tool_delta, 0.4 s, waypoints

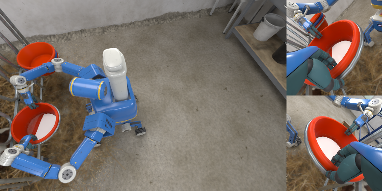R -792 1088 458, 0 100 0, 27 0 -96, 16, tips 16 32 124, 21 62 125, 4 65 125. L -711 1093 166, 0 100 0, 27 0 -96, 36, tips 15 -21 124, 21 -72 125, 4 -72 125. Base. Camera 1640, 4 89 46, 100 -5 0

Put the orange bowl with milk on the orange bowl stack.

R500500499501500501485t504526490i499483493m500489496 L500500500500500500491t500496500i500505500m500505500 B500500500
